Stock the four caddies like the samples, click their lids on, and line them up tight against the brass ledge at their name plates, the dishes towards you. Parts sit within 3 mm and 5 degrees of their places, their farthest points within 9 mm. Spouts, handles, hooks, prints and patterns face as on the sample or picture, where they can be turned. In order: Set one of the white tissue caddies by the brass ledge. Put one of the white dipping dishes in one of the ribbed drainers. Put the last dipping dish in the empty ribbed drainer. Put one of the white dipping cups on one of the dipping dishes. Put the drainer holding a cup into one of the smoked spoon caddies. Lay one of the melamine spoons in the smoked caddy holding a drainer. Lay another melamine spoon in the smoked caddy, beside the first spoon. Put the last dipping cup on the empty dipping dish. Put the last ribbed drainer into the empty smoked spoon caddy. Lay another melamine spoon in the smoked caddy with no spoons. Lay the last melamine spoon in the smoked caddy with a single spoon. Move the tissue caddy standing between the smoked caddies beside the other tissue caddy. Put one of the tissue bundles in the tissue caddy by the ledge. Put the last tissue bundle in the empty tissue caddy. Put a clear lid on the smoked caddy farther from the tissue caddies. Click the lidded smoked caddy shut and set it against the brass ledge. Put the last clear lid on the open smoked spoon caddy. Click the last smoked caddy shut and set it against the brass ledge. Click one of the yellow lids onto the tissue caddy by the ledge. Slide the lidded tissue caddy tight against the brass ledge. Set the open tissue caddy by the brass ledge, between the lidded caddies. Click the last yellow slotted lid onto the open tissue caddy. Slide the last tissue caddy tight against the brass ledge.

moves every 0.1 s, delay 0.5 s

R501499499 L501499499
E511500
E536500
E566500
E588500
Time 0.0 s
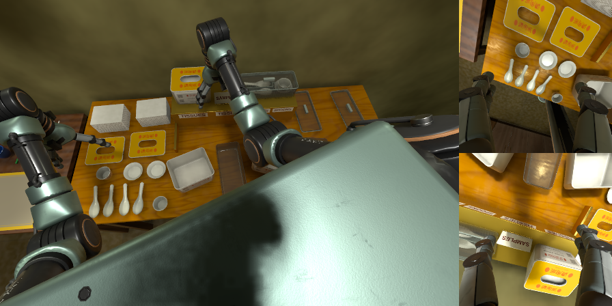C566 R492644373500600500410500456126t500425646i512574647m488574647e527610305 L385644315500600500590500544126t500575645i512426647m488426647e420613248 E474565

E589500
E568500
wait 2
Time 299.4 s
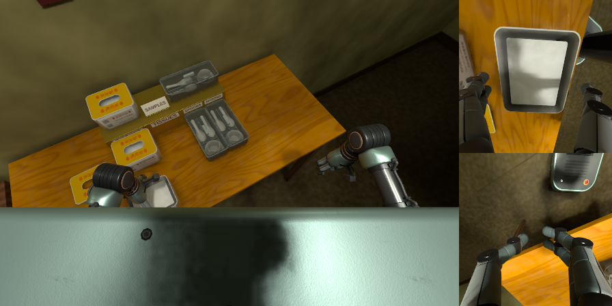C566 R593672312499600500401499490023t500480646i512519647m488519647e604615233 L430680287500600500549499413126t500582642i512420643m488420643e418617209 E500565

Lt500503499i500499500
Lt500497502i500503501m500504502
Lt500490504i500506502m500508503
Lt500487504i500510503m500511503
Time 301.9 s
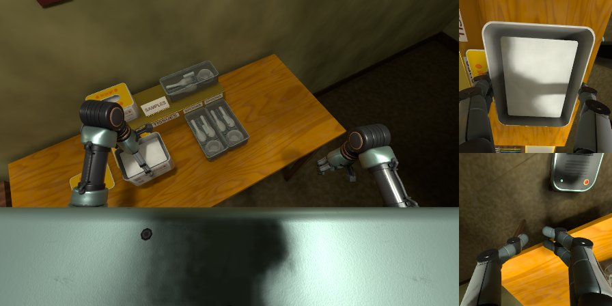C566 R593672312499600500401499490023t500480646i512519647m488519647e604615233 L427658322501600499549499413126t500576645i512427647m488428647e419623247 E500565

L517506527
L510509516
L504507506
hold
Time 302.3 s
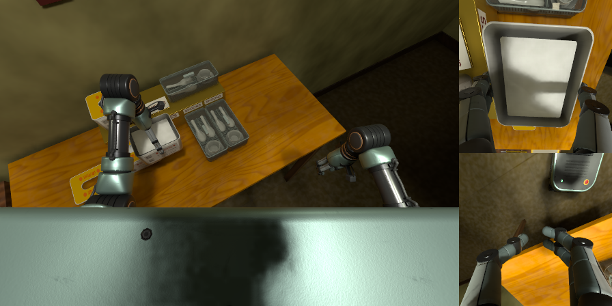C566 R593672312499600500401499490023t500480646i512519647m488519647e604615232 L435656342501600499549499413126t500575645i512426647m488427647e434622266 E500565

hold
L499498498501500500500
hold
hold
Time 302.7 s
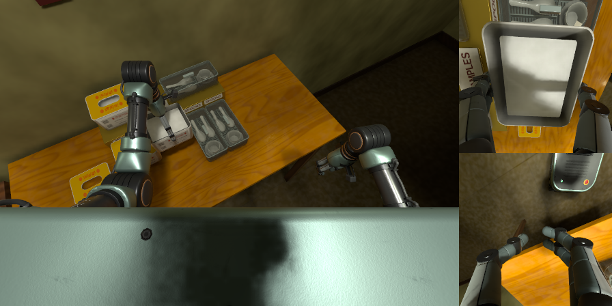C566 R593672311499600500401499490023t500480646i512519647m488519647e604615232 L442659354500600499549499413126t500575645i512426647m488427647e442618276 E500565

hold
hold
hold
hold
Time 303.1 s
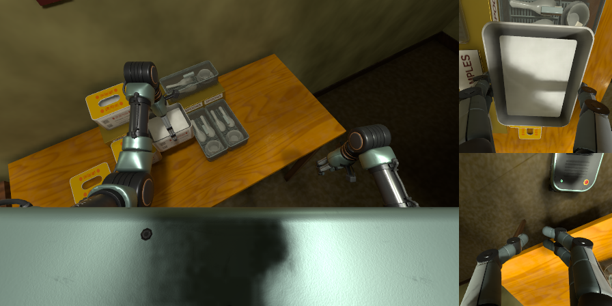C566 R593672312499600500401499490023t500480646i512519647m488519647e604615232 L443660355500600500549500413126t500575645i512426647m488427647e442618277 E500565

hold
L499499498
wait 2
L499498499
hold
L499499499
L500506499501500499500
L500515499501500498500
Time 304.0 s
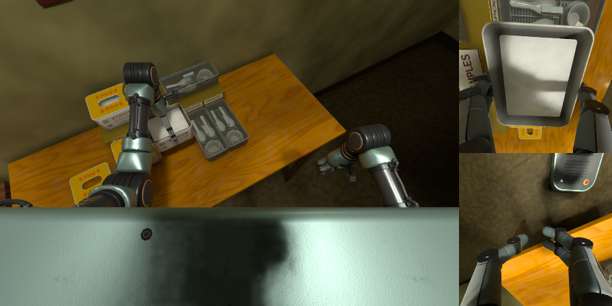C566 R593672312499600500401499490023t500480646i512519647m488519647e604615232 L442660354500600500549500413126t500575645i512426647m488427647e442618276 E500565

L499525498
L499532498
L500536499
L500535499
L500530499
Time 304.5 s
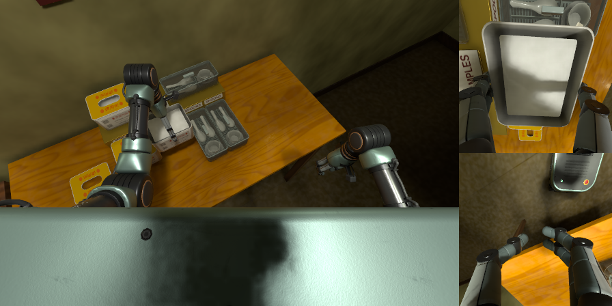C566 R593672312499600500401499490023t500480646i512519647m488519647e604615232 L442662355501600501549500413126t500575645i512426647m488427647e442618276 E500565

L500523499t500490503i500507502m500509503
L500514499t500497501i500502501m500503501
L499509498t500501500i500499500m500499500
L499504499t500502500i500497499m500498500
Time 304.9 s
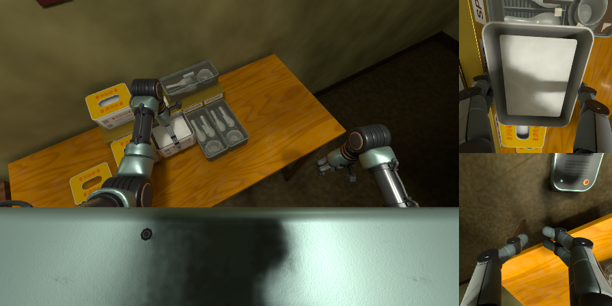C566 R593672312499600500401499490023t500480646i512519647m488519647e604615232 L443676355502600501549500413126t500575645i512426647m488427647e442619274 E500565

Lt500503499i500497498m500497499
Lt500503498i500496497m500497498
Li500497498m500497498
hold
